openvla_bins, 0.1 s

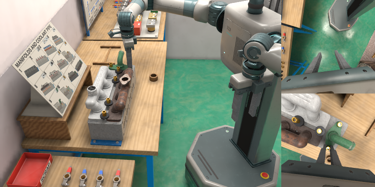R -60 -160 1596, 5 80 60, -17 -59 79, 17. L 355 72 1012, 4 80 60, 95 -22 23, 58. Base. Camera 970, -4 -80 -60

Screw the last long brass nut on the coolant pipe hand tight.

128 128 128 131 163 155 1 128 128 128 128 128 128 115 128 128 128
